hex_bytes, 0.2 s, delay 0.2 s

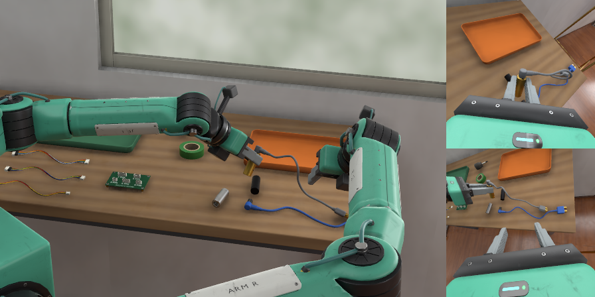R 231 759 1250, -21 75 62, 97 21 7, 60. L 89 820 1445, 63 68 37, 60 -12 -79, 19. Camera 1736, 1 48 87, 100 -3 0

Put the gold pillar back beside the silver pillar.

8008008008008008007387FD7507D48DF74257FFFF
